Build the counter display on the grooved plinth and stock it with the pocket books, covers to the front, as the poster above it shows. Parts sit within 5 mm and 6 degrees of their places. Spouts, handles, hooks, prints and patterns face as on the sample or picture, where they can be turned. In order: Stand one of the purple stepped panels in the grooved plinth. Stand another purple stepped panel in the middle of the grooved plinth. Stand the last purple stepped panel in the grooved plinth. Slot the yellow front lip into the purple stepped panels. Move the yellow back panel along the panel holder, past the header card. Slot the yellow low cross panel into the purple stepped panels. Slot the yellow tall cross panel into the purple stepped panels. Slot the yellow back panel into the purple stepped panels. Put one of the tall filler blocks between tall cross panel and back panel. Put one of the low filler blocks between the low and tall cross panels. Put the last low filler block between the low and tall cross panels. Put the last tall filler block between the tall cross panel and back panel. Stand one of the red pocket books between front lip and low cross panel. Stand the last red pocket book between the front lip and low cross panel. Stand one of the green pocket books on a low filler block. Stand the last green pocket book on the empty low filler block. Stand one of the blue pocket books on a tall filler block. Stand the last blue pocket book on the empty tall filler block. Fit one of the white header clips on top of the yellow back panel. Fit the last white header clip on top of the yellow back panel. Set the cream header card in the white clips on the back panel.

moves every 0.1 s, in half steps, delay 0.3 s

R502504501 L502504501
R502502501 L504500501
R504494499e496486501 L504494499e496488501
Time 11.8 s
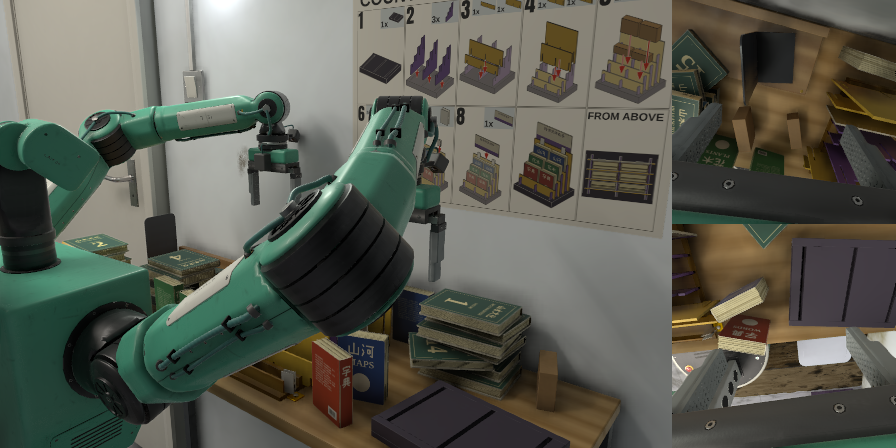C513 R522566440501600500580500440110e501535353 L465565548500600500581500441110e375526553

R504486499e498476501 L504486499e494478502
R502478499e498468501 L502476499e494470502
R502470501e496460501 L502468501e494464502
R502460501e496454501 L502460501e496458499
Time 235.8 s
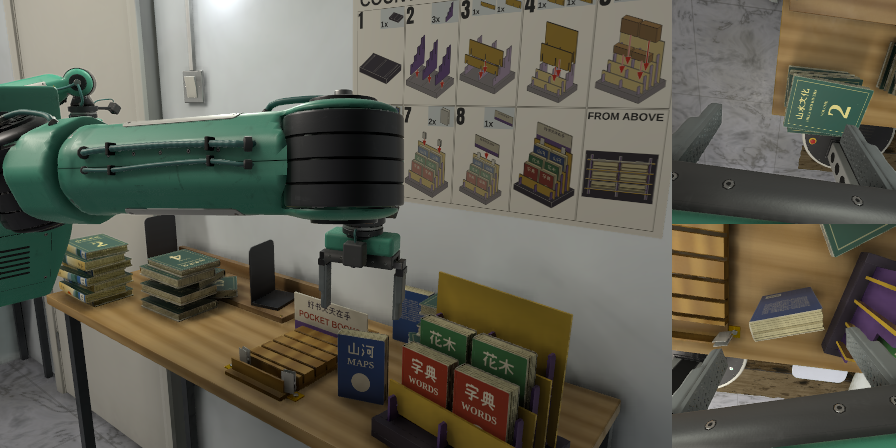C513 R509587454500600499594500465110e501516363 L340551600500600500573500431110e256517568

hold
hold
R506518498e502492508
R510536499e505500509
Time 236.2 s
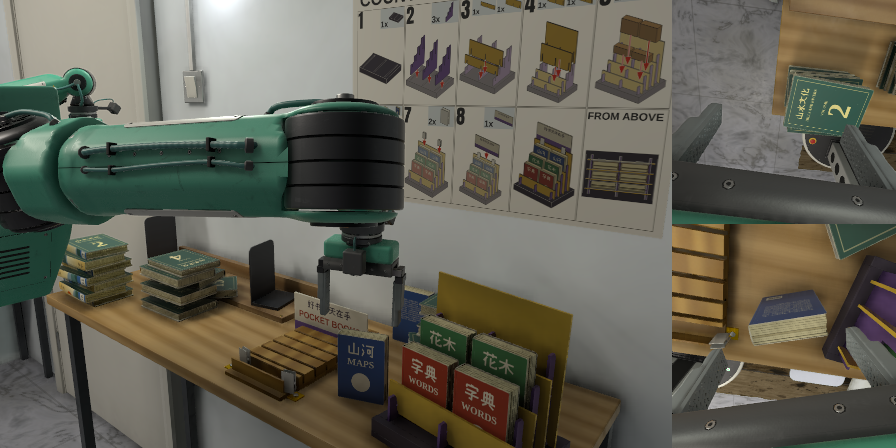C513 R509589454500600500594500466110e501516363 L340551600500600500573500431110e256517568

R506546500499502498500e506508513
R501548498e505508511
R499534498
R498522499
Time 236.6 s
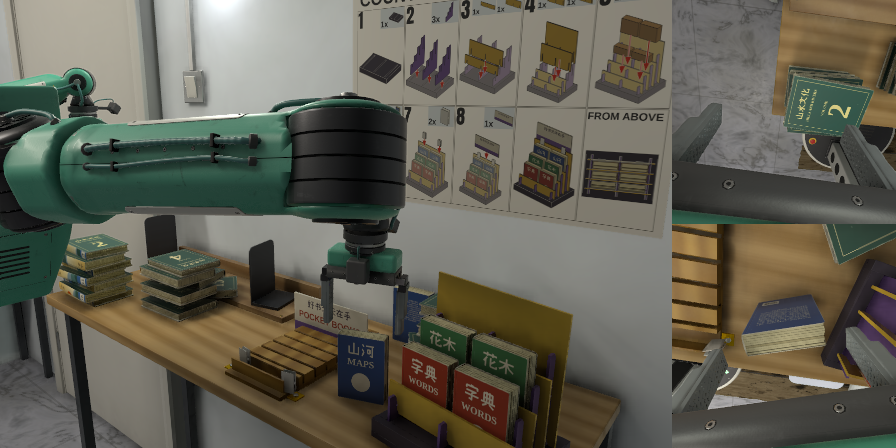C513 R511594455500600500594500466110e502516364 L340551600500600500573500431110e256517568

R498514499
R499508498
hold
hold
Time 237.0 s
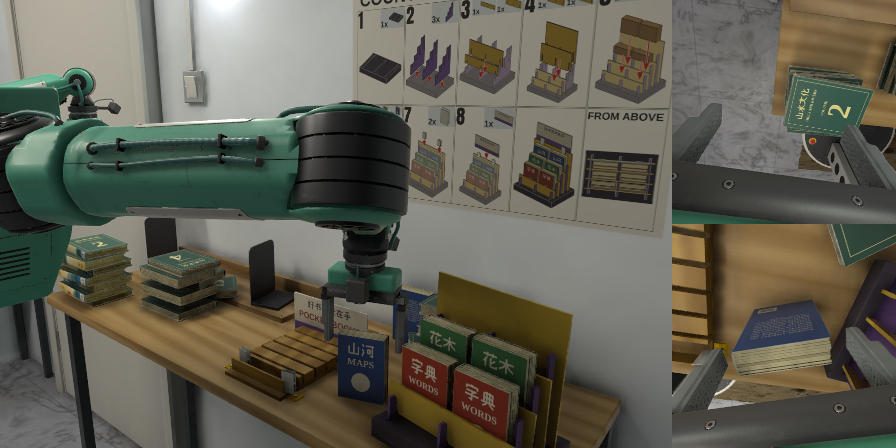C513 R511601455501600500594499465110e502517366 L340551600500600500573500431110e256517568

R499502498500500500466
hold
hold
hold
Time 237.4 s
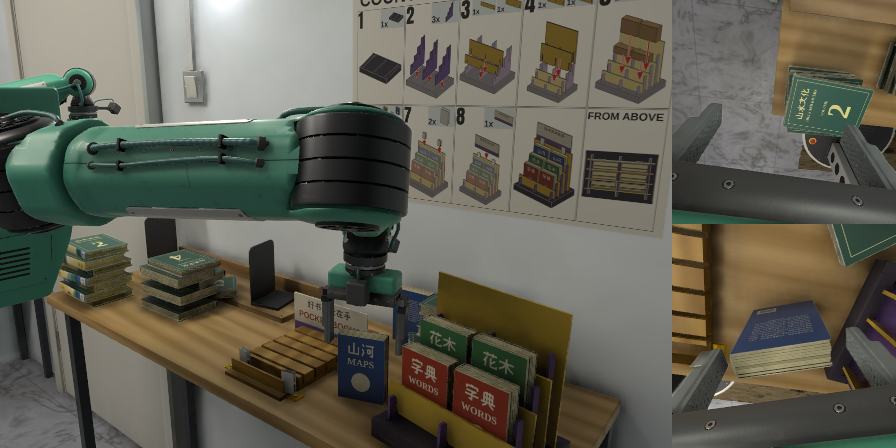C513 R511601455501600500594499465099e503518366 L340551600500600500573500431110e256517568

hold
R498500501500500500493
R498500501500500500504
hold
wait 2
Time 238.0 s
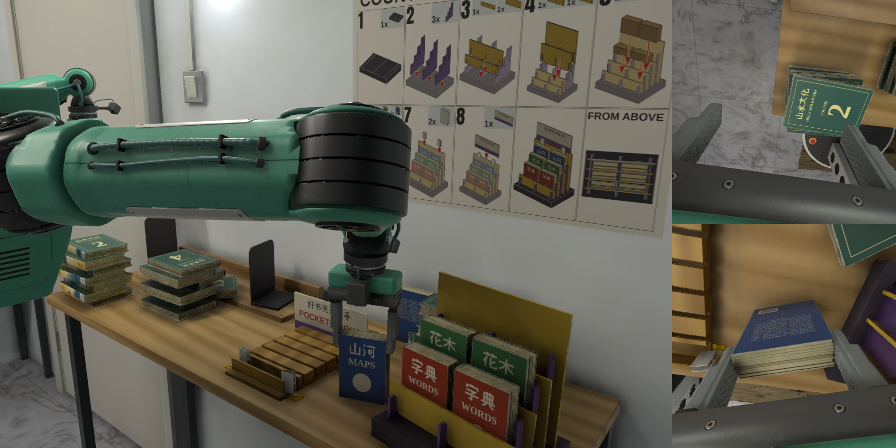C513 R511601455500600500594500465081e503518366 L340551600500600500573500431110e256517568

hold
R499482498
R499462498
R498434499
R498412501
R500398500e491478484
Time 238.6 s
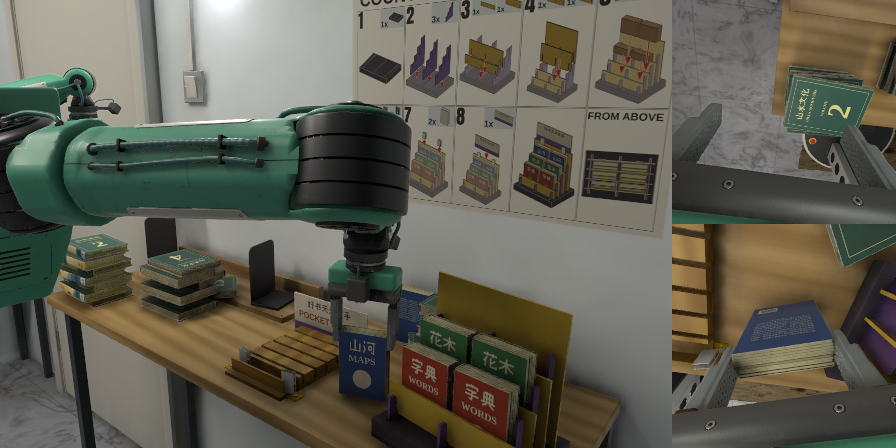C513 R511599455500600500594499465081e502517366 L340551600500600500573500431110e256517568

R500394500e492474488
R505394495e492472492
R513396488500502500500
R526400481500506500500
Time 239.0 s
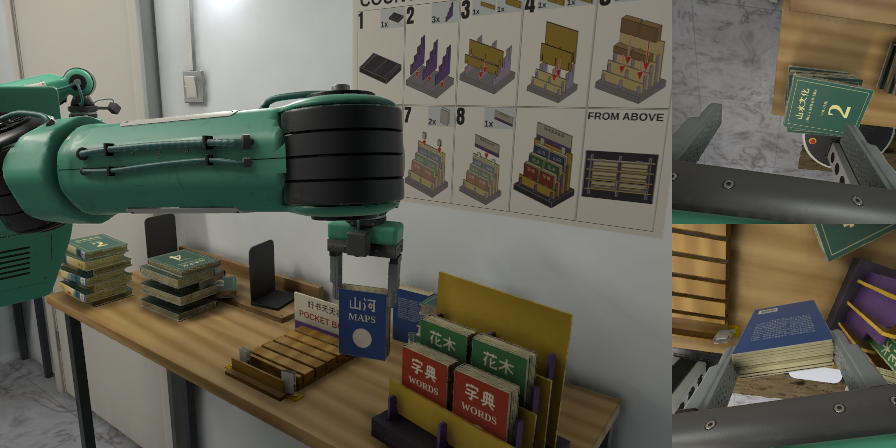C513 R511575455501600500594499465081e500513362 L340551600500600500573500431110e256517568

R539408469500512500500
R552422457500516500500
R564436447500518500500
R573452441500520500500
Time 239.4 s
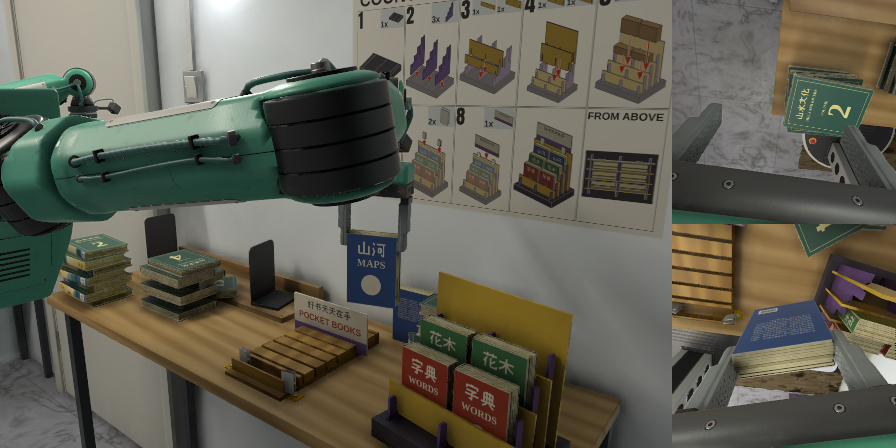C513 R515555451501600500592499461081e499510360 L340551600500600500573500431110e256517568

R578466437500522500500e491502484
R582474434499524498500e492498486
R583478434499524498500e496498493
R583488432499524498500e496498495
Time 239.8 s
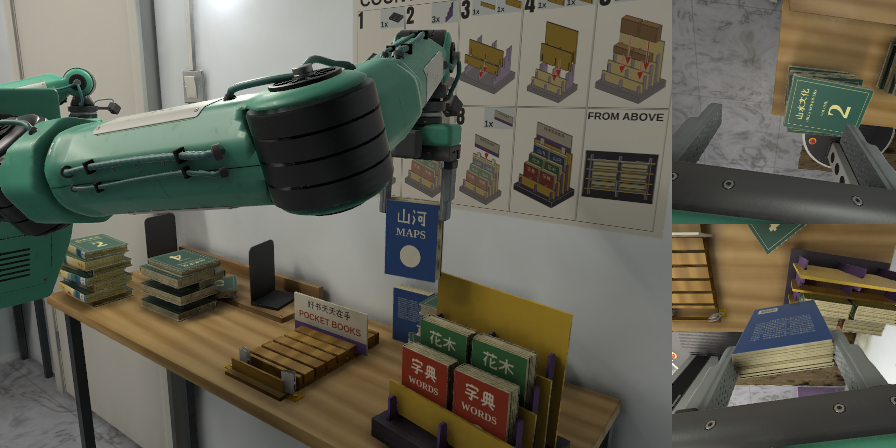C513 R530542439500600500586501448081e496510356 L340551600500600500573500431110e256517568

R583502434498524499500e500500500
R571534441498522499500
R555564452499516498500
R533576470499510498500
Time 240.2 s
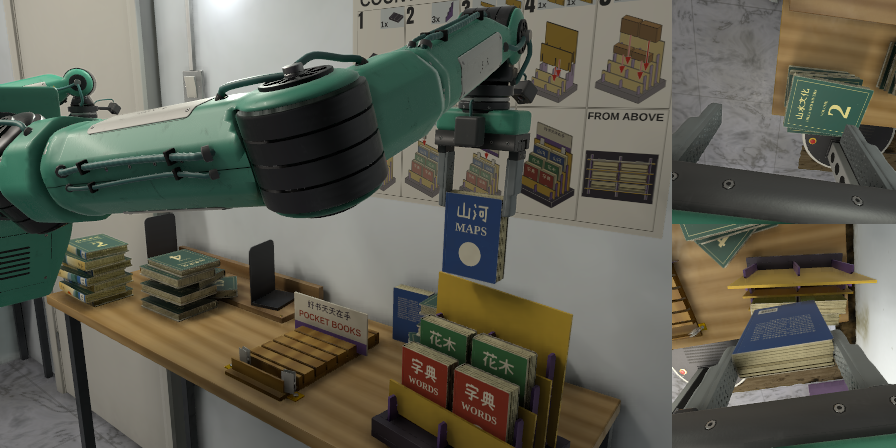C513 R548538425500600500575501433081e495510353 L340551600500600500573500431110e256517568

R515570486
R503544495500502500500
hold
hold
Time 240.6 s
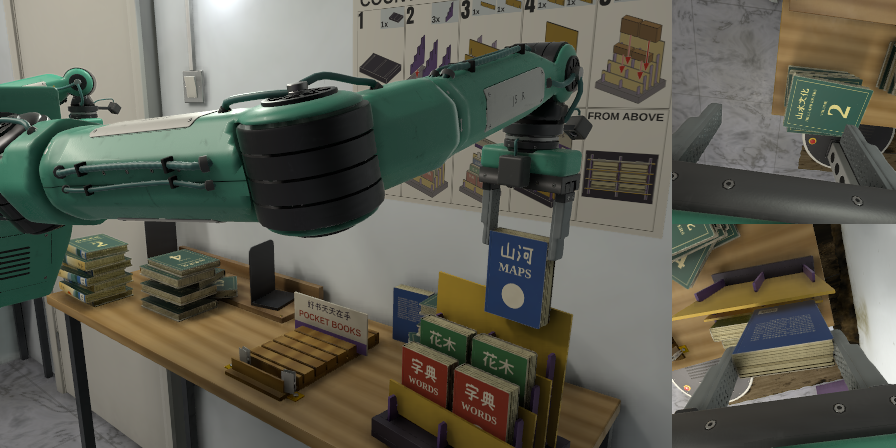C513 R559551417500600500567500426081e494514352 L341551600500600500573500431110e256517568

hold
R502510501499500498500
R507520504
R505526505
R501526502
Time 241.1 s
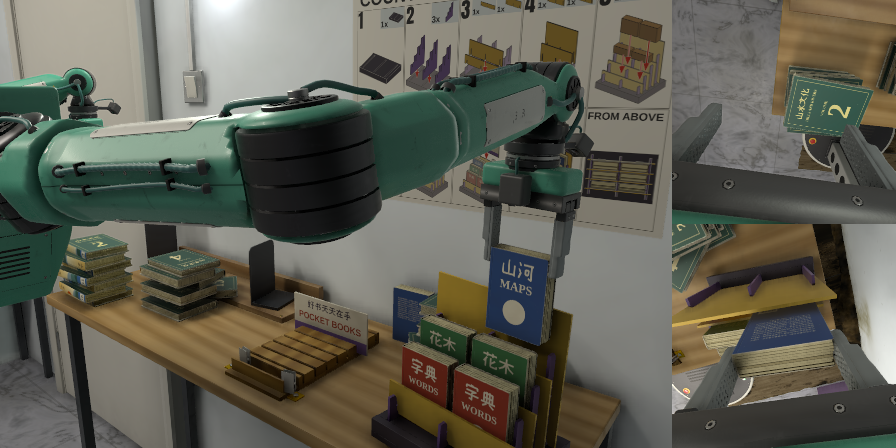C513 R560555416500600500567500425081e494515351 L340551600500600500573500431110e256517568

R498518499
R498512499
hold
hold
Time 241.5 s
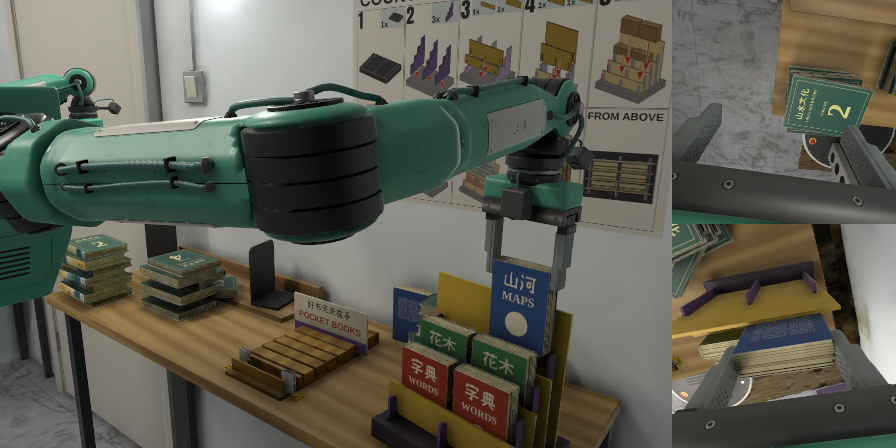C513 R561560417500600500567500426081e495516352 L340551600500600500573500431110e256517568

hold
R500512500
R502524501
R502532499
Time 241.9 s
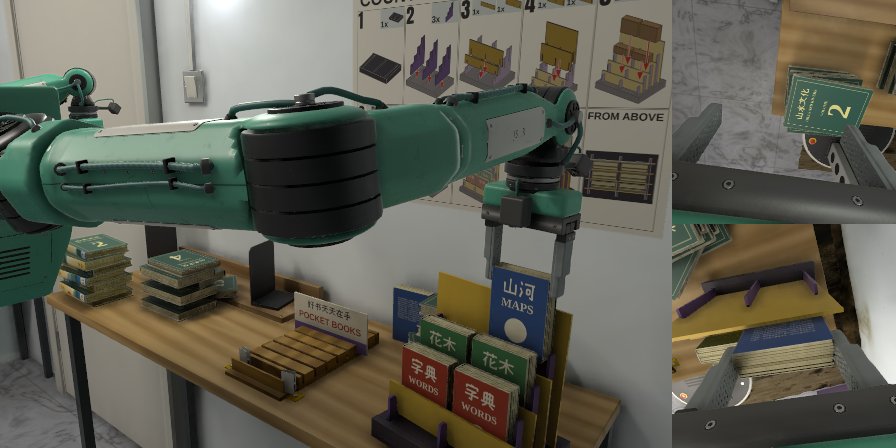C513 R561561417500600500567500426081e495516352 L340551600500600500573500431110e256517568

R499534498
R497538497
R496546495
R496560493
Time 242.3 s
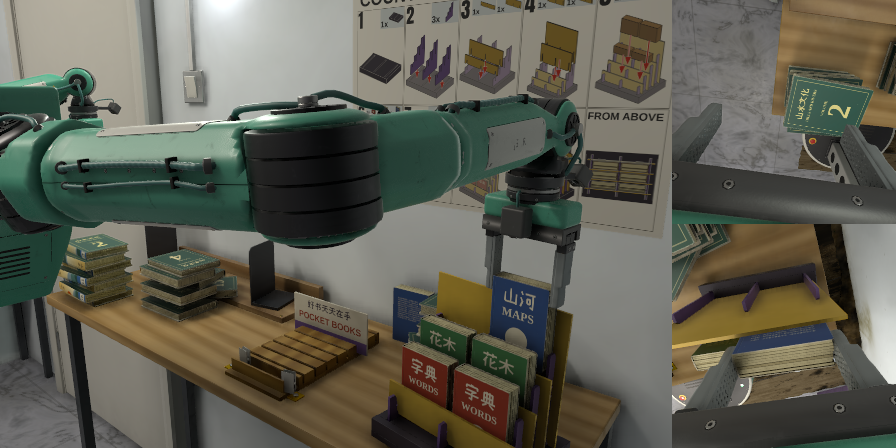C513 R561566418500600500567500426081e495517352 L340551600500600500573500431110e256517568

R499568488504500507500
R502568483
R503566481505500509490
hold
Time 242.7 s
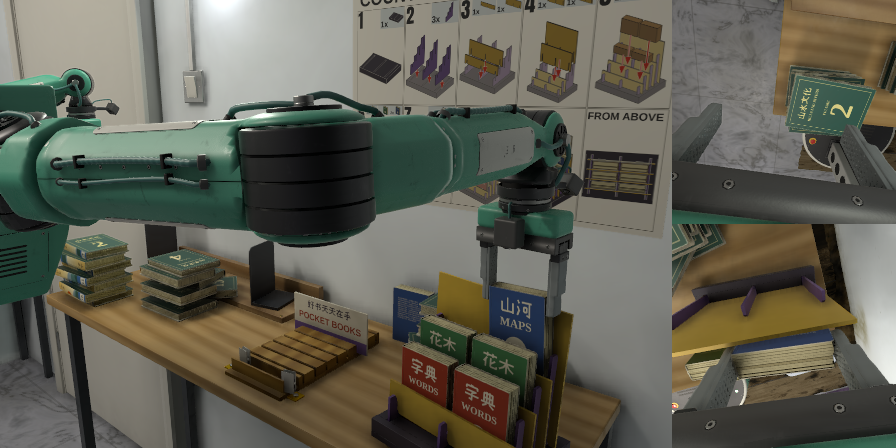C513 R560569419504600498567496426083e495517352 L339551601501600500573500432110e256517568

R503562482
R503562482503502512500
hold
hold
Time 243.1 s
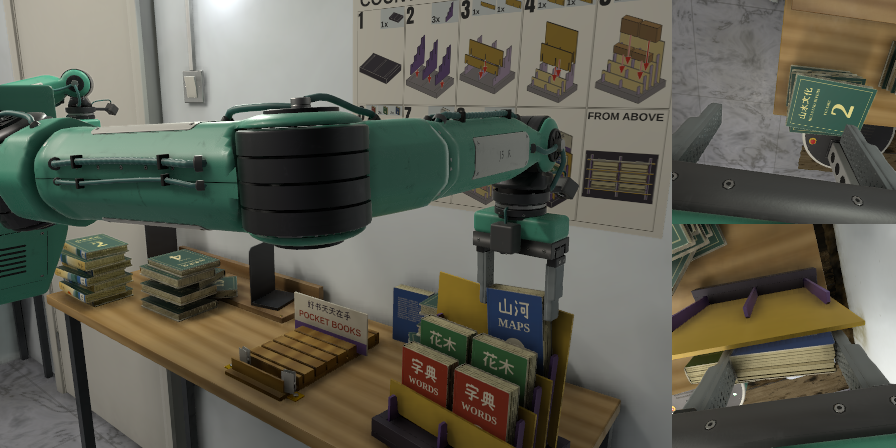C513 R560570419505600498568495427083e495518352 L339551601501600500573499432110e256517568

hold
R503566481
R501568481e497502497
R501570481
R503568481
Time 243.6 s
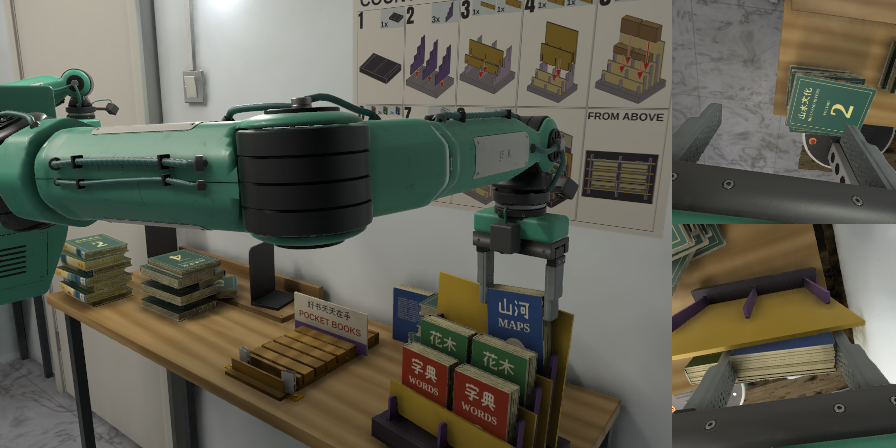C513 R560570419505600498567495426083e495518352 L339551601501600500573499431110e256517568

hold
hold
R505556480507502511500
R503544481
R503530482508502508500
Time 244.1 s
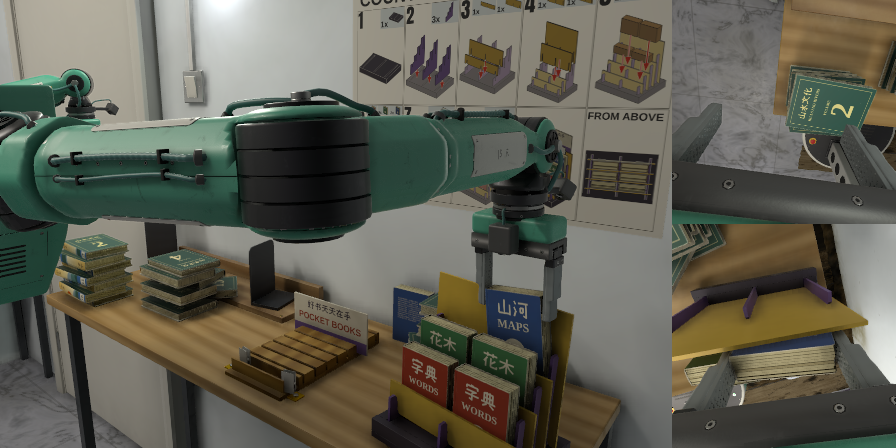C513 R560570420506600497567494426083e495517352 L339551601501600500573499431110e256517568

R502520485507502504500
R503508487505502503500
R502496491504502499500
R502488493
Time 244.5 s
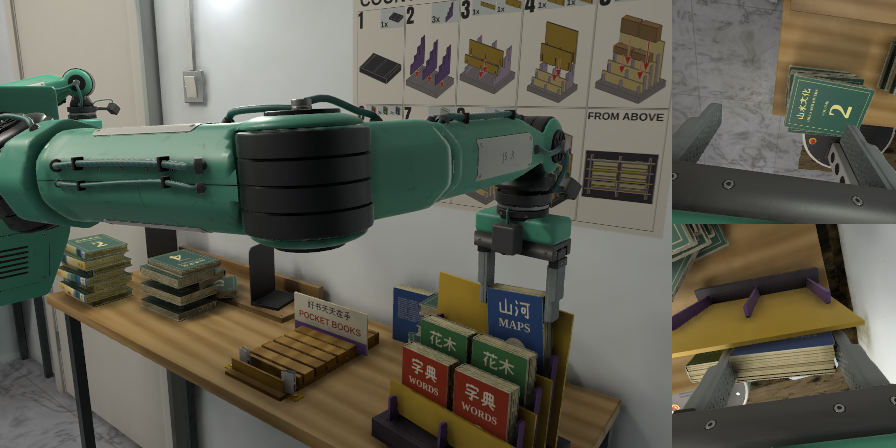C513 R560570419504600501567498426083e494518351 L340551600500600500573500431110e256517568

R499484496501500498500
R498486499
R498496499499500498500
hold
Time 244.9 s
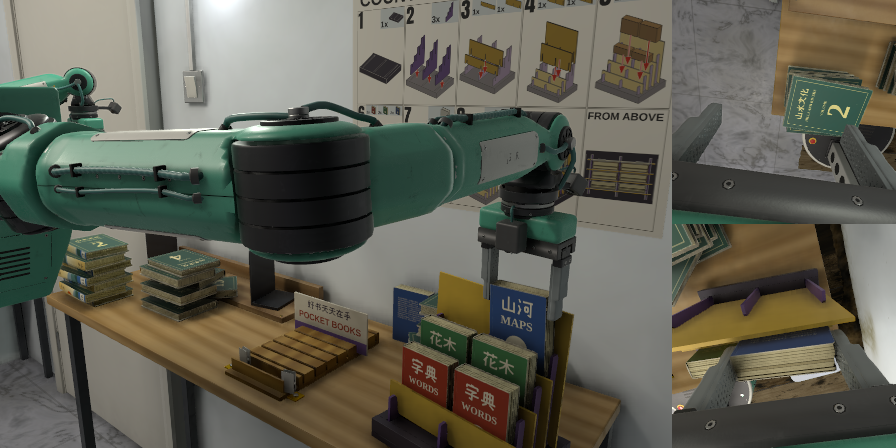C513 R561568418504600504567500426082e493518349 L341550600500600500573500431110e256517568

R499502498
hold
hold
R502504499501500504500
R502508499503500510500
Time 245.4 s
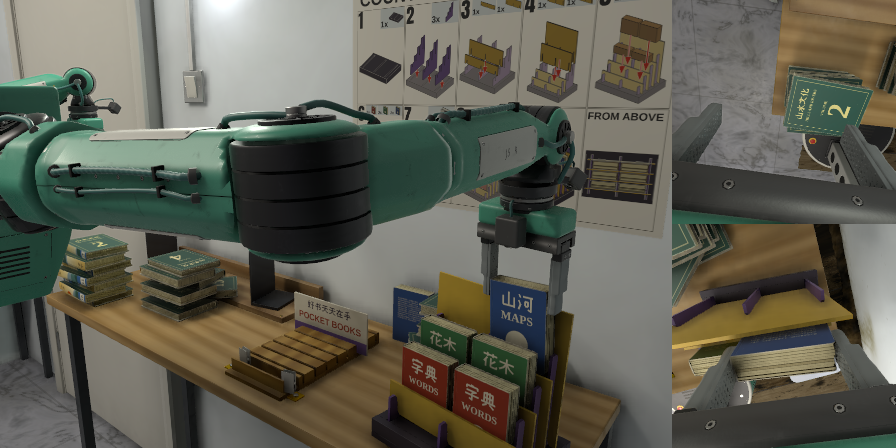C513 R561567418505600504567500426082e493518348 L340550600500600500573500431110e256517568

R502514499
R500520500501500502500
R498518499
R498522499
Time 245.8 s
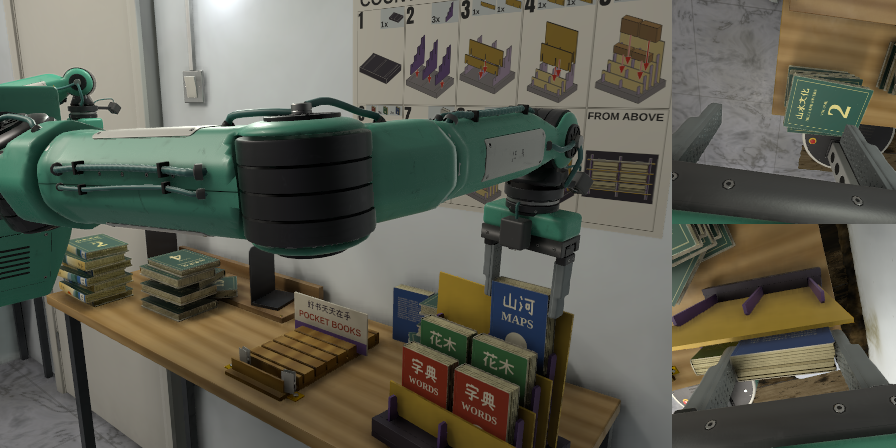C513 R561569418500600505567503426082e494518350 L340550600500600500573500431110e256517568

hold
hold
hold
R499514496
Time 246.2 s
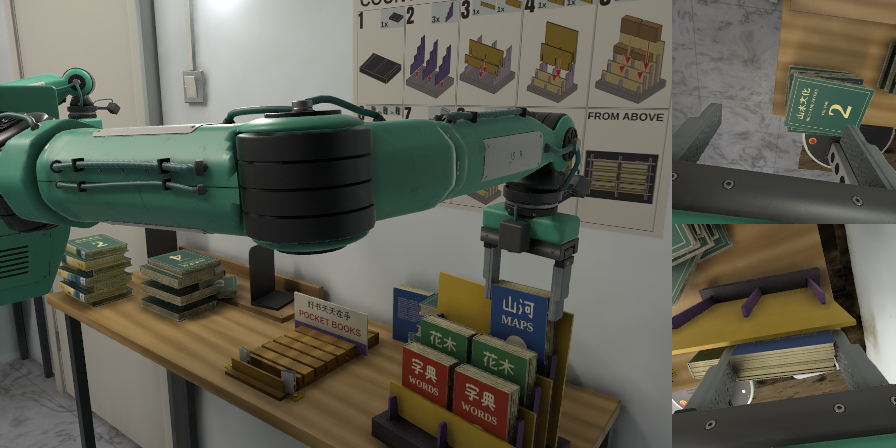C513 R561569418502600503567501426082e494518351 L340551600500600500573500431110e256517568

R498506494505500505500
R497502497505500505500
R496500499
R496506499502500501500
R496514499
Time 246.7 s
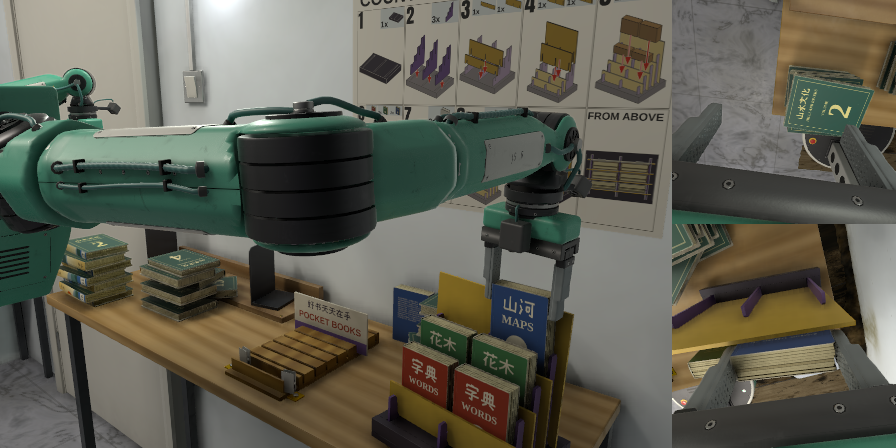C513 R561569418501600504567502426082e494518350 L340551600500600500573500431110e256517568

R498518499
R499520496
R499520496
hold
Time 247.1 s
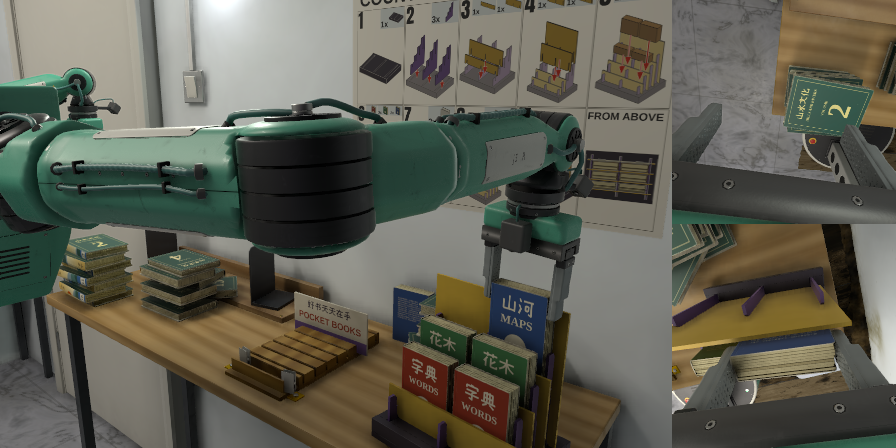C513 R561569418500600505567504426082e494518350 L340550600500600500573500431110e256517568

hold
R499514496
R499506496
R497498497
R497492497
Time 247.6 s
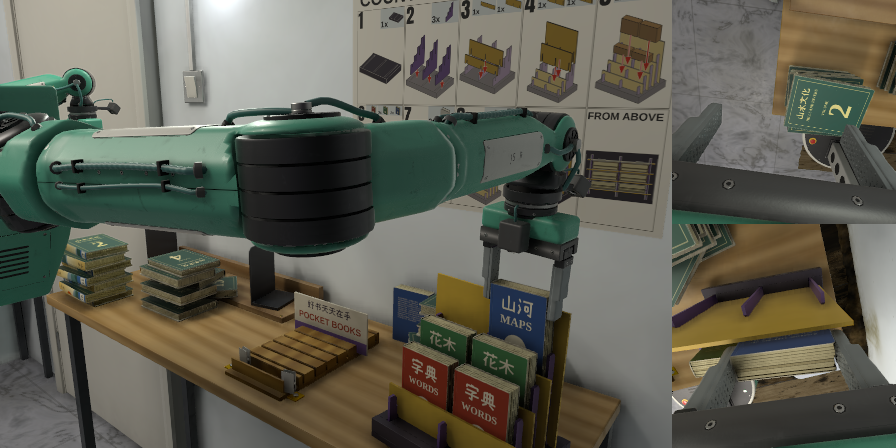C513 R561569418501600504567503426082e494518350 L340551600500600500573500431110e256517568

R498490499
R498492501
R498496501500500500500
R498498501
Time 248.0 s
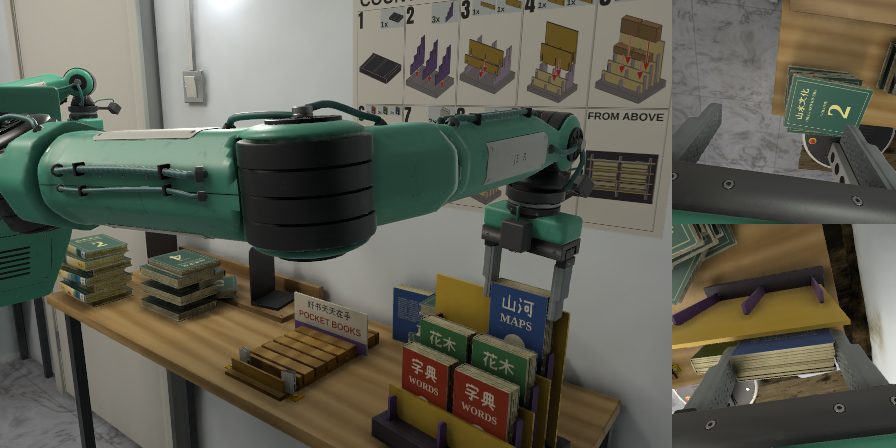C513 R561568418499600506567505426082e494518350 L341551600500600500573500431110e256517568

hold
hold
R496502501
R496506501
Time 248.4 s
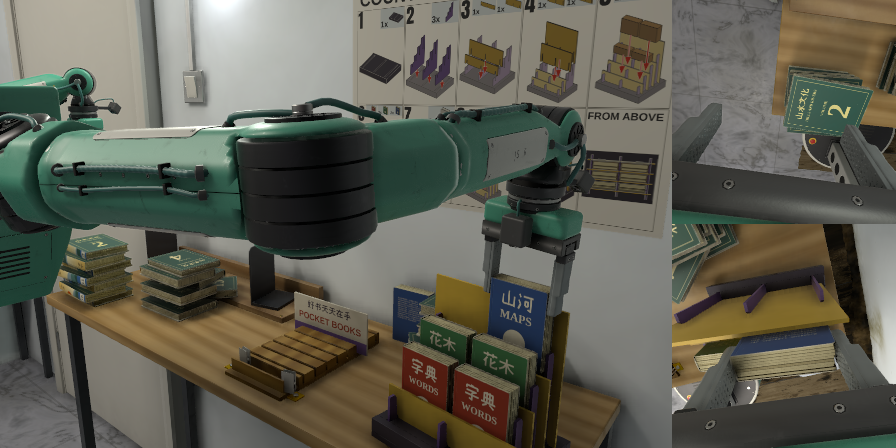C513 R561567418499600506567505426082e494518350 L340550600500600500573500431110e256517568

R496512501
R498516499
R498516499
R498512499
R498506499
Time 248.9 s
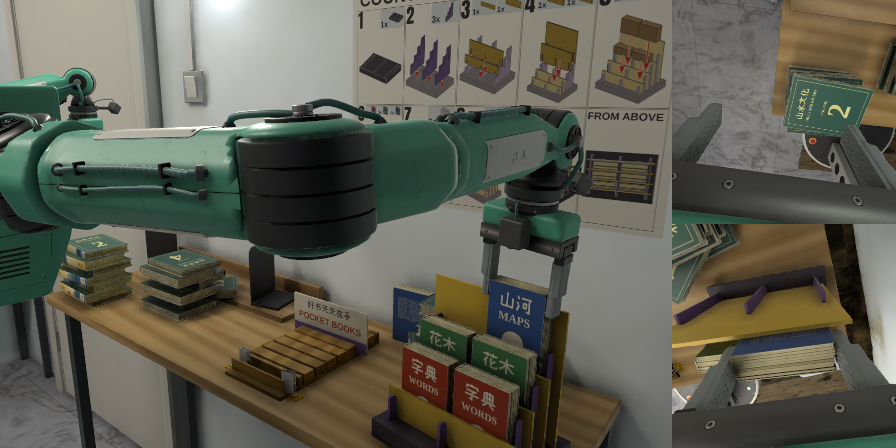C513 R560568419499600506567505426082e494518350 L340551600500600500573500431110e256517568

hold
hold
R499510498
R501518496
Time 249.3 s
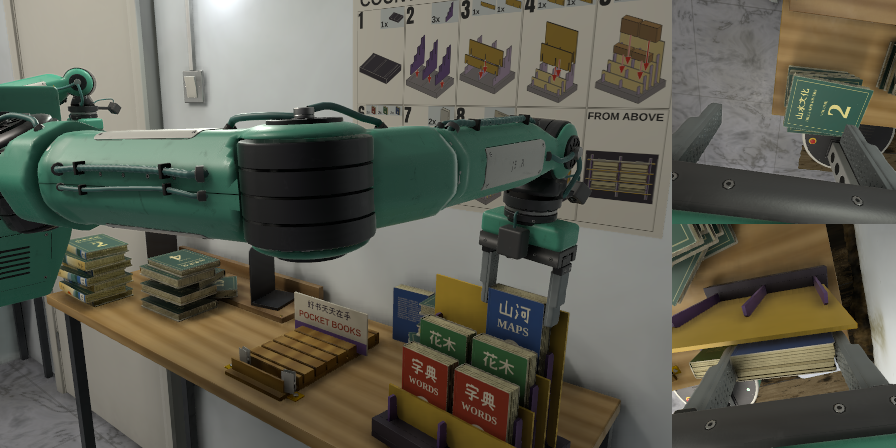C513 R560571419499600506567505426082e494519350 L340551600500600500573500431110e256517568

R502524493
R502528493
R500526494
R499520496
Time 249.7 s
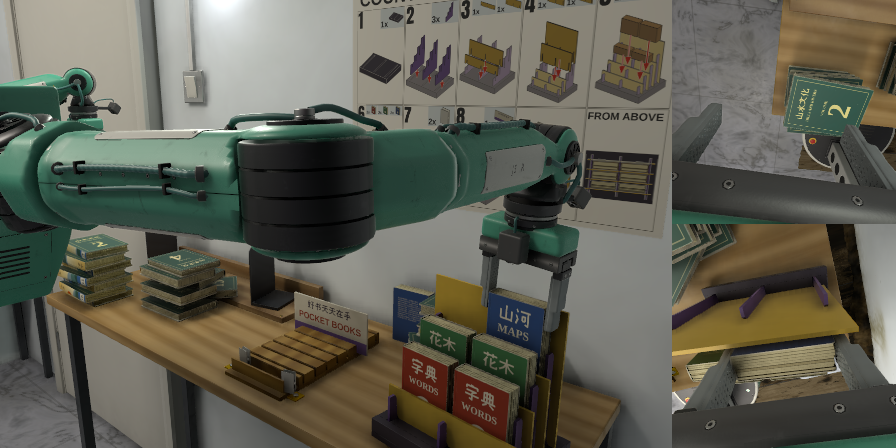C513 R560573418499600506567505426082e494519350 L340551600500600500573500431110e256517568

R499512498
R499510498
hold
hold
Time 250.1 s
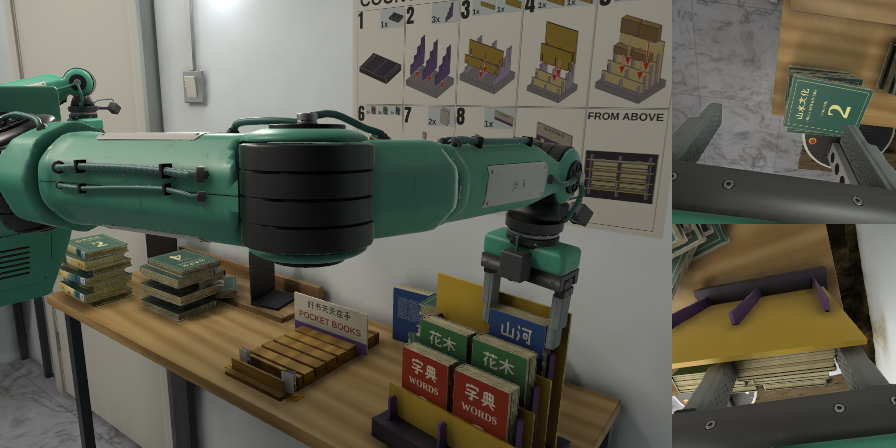C513 R561578418499600506567505426082e494520350 L340551600500600500573500431110e256517568

R499506498
R498504501500500500510
R498504501500500500504
hold
hold
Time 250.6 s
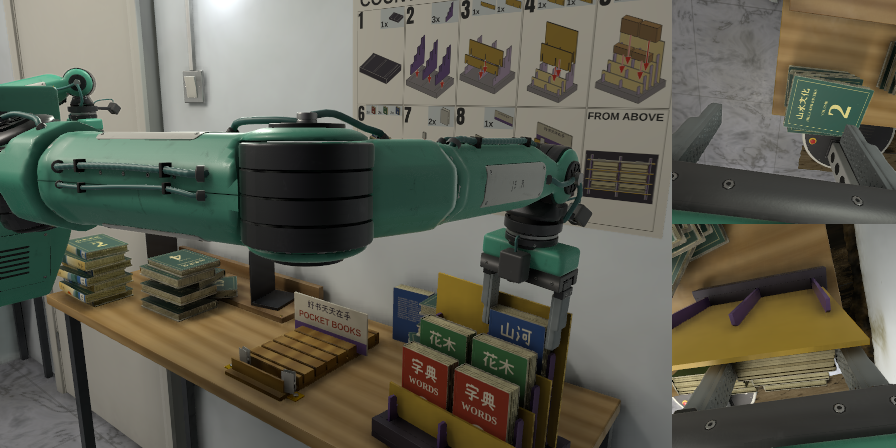C513 R561578418499600506567505426082e494520350 L340551600500600500573500431110e256517568

hold
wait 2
R499482498e498492501
R499460498e498488499
R498448501
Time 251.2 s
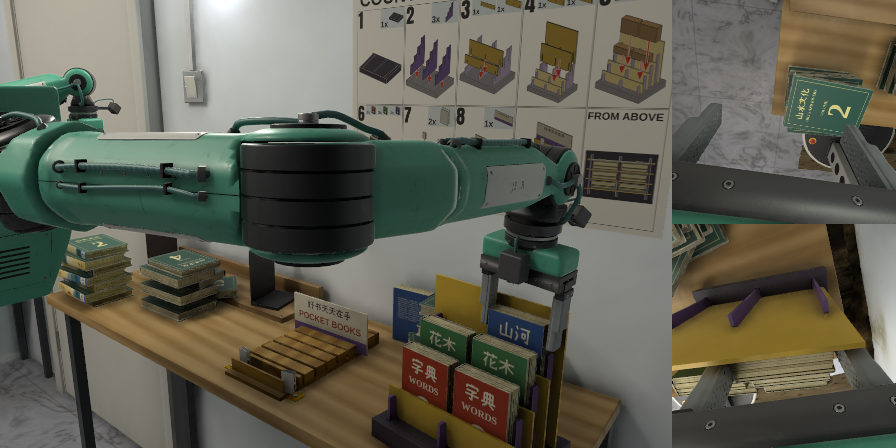C513 R561578418499600505567505426086e494520350 L340551600500600500573500431110e256517568

R498446501
R499440504
R497440513500498500508
R487460545501496498500
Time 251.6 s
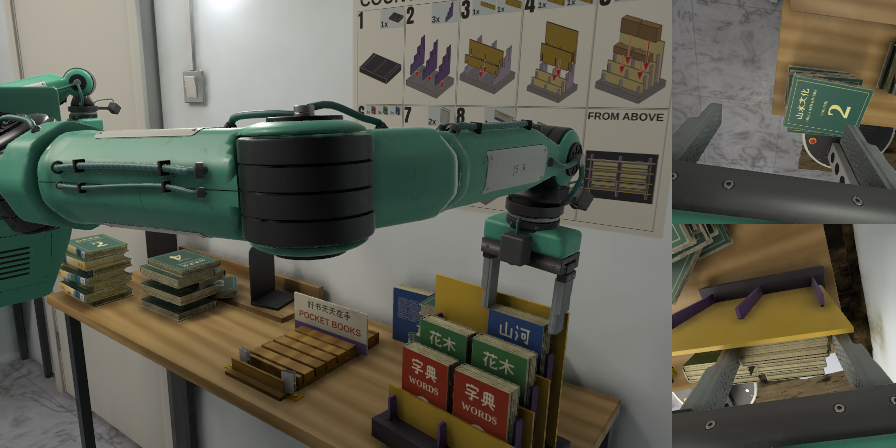C513 R561571418499600506567505426086e494518350 L340551600500600500573500431110e256517568

R480486580503496495500
R477508598503494495500e522476542
R476520602503494495500e523476548
R475524600503494495500e525482553
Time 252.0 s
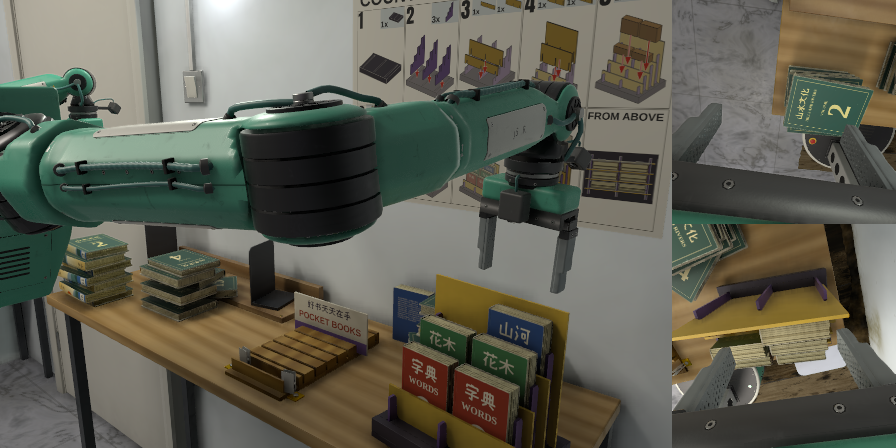C513 R559559425500600506568504427094e496515355 L340550600500600500573500431110e256517568

R475524600505494495500e524484556
R474524601505492495500e522484558
R474524601505492495500e521484563
R475524600505494495500
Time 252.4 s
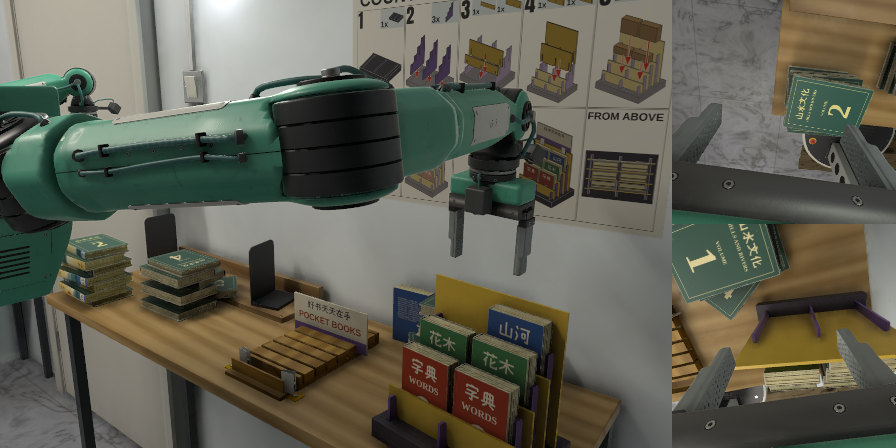C513 R555562445504600508571503430094e500511363 L340551600500600500573500431110e256517568

R477524599505494495500
R477524599505494495500
R476524602505494495500
R475524600505494495500e512494582
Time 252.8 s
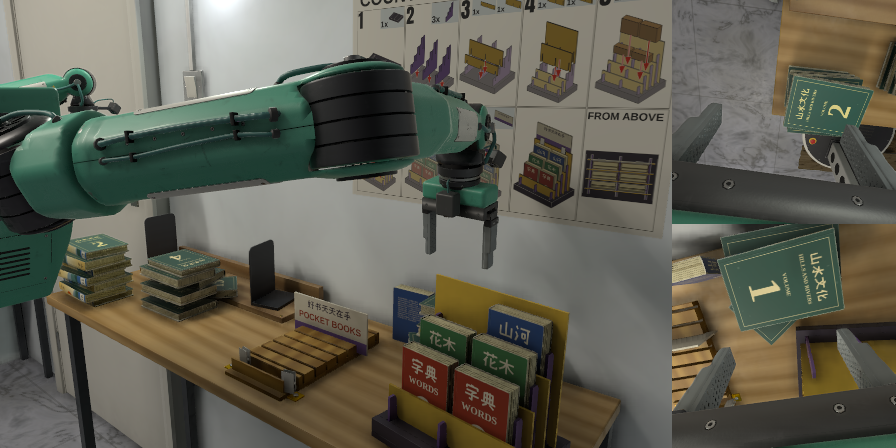C513 R549567468507599511575502434094e505508377 L340551600500600500573500431110e256517568

R477528598505494495500e508496583
R479542582503494495500e505508573
R482556565503496497500e504518561
R490562540
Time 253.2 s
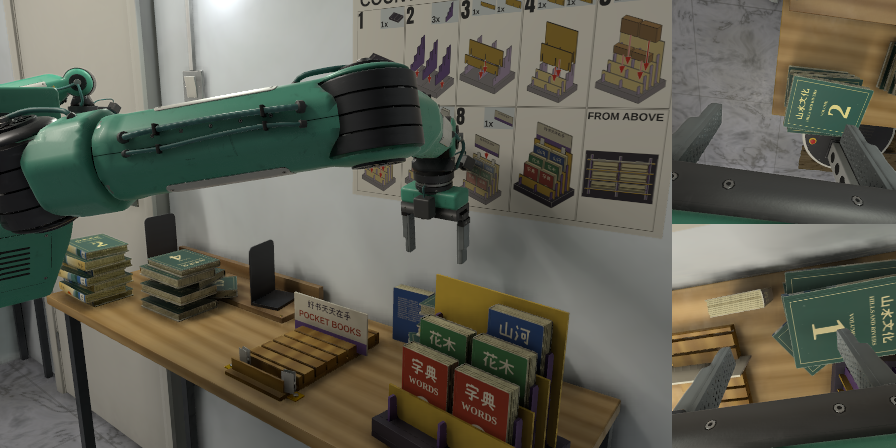C513 R544573491510598514578501438094e509507395 L340551600500600500573500431110e256517568

R494560516501498498500
R497538503
hold
hold
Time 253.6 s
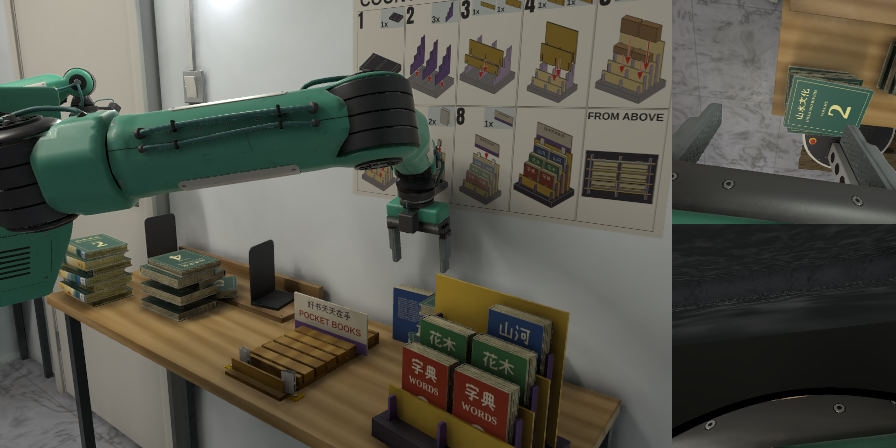C513 R541584506512598516580500440094e510510409 L340551600500600500573500431110e256517568

hold
R490512494497502503500
R483526492491504506500
R486534494493502506500
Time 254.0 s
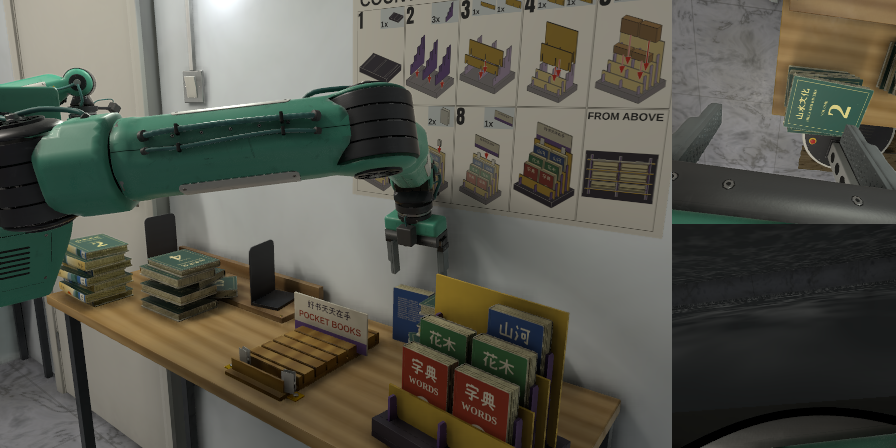C513 R540589507513598516581499441094e510512410 L340551600500600500573500431110e256517568

R495532495497500503500
R497522497
R498512499
R498506499
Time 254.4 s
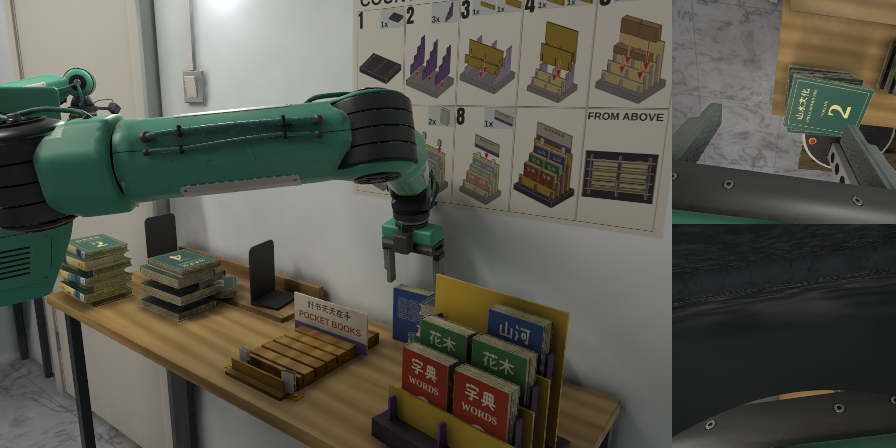C513 R538594506509599512580500439094e510514412 L340551600500600500573500431110e256517568

R499504498
R499504498500500500482
hold
hold
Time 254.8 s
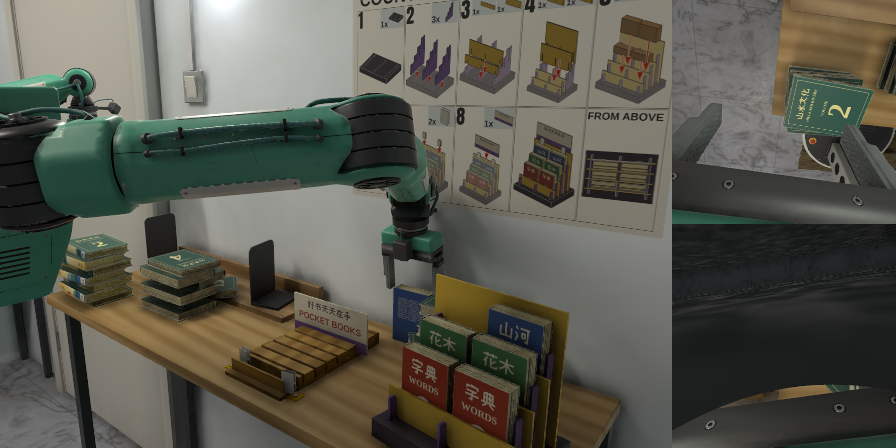C513 R538597506509599512580500440094e510516412 L340551600500600500573500431110e256517568

hold
hold
R499500498500500500493
R499500498500500500504
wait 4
R498484499e499482502
R498466499e498480494
R498454501e498480494
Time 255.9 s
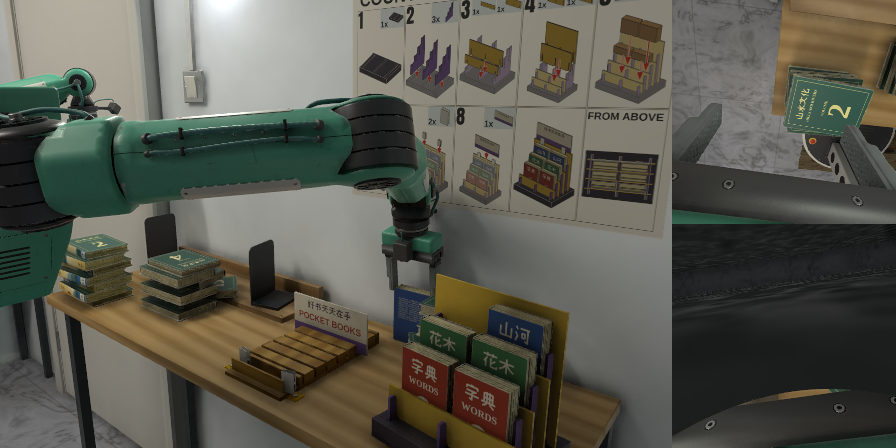C513 R538597506509599512580500440081e510516413 L340551600500600500573500431110e256517568

R499454498e498480492
R499454498e498480492
R499454498e498482492
R499454498e497478497
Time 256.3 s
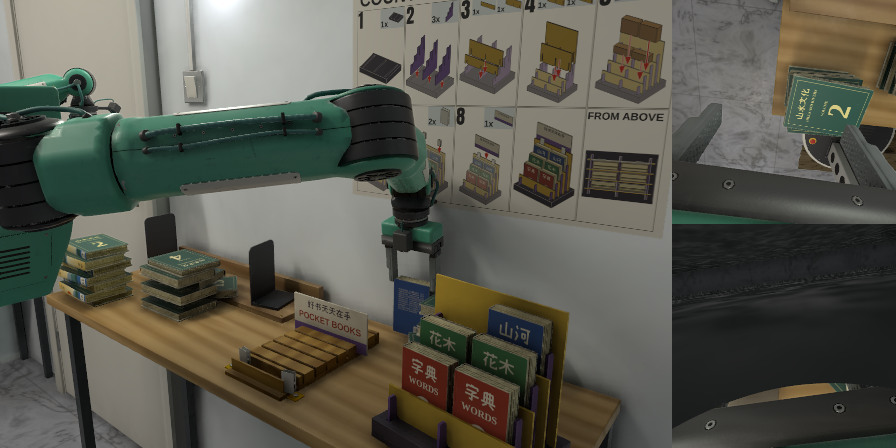C513 R538591506509599511580500439081e510513412 L340551600500600500573500431110e256517568

R499454498
R498456501
R499456498
R499454498
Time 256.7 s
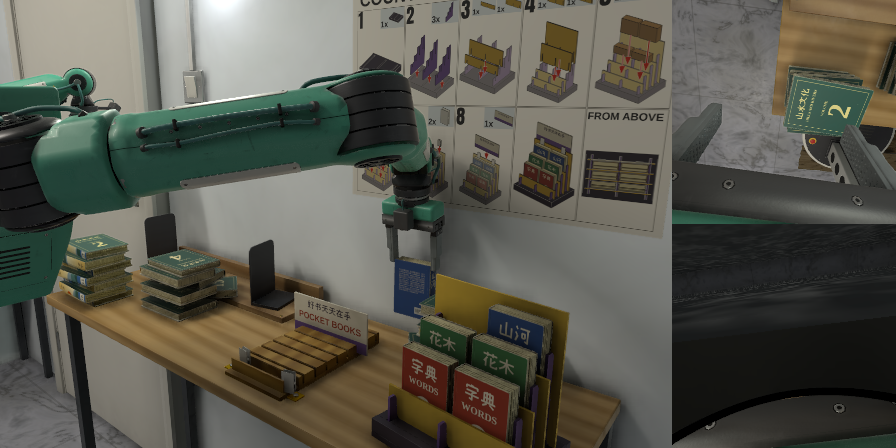C513 R538581505509599511580500439081e509508410 L340551600500600500573500431110e256517568

R499454498
R498456499
R498456501e496480499
R499454498e494474502
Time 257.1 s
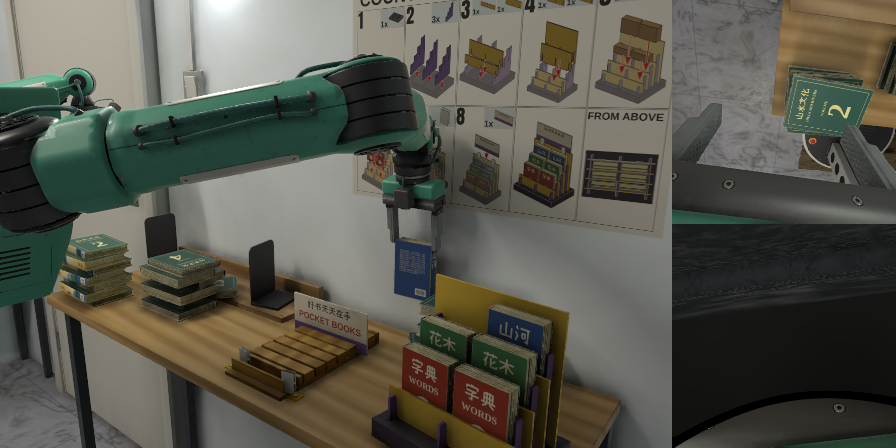C513 R538570505509599511580500439081e509505409 L340551600500600500573500431110e256517568

R499454498
R498456499
R498456499
R499454498
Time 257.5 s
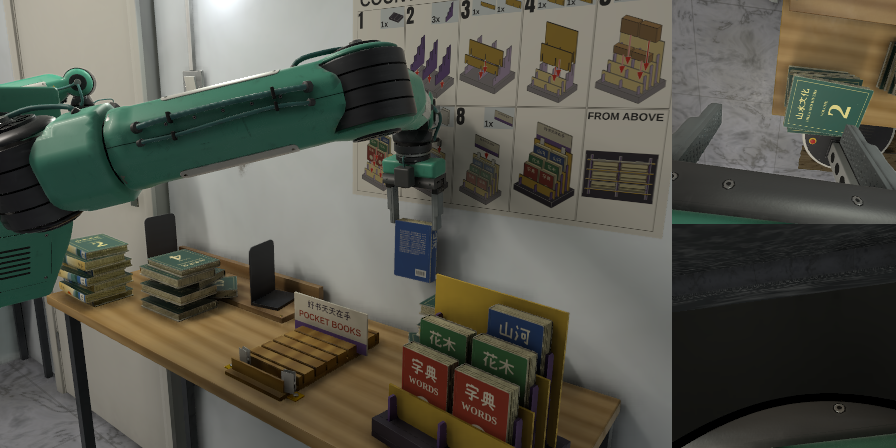C513 R538560505509599511579500439081e508500409 L340551600500600500573500431110e256517568

R500456500
R500456500
R498454499e494480502
R498454499e492476502
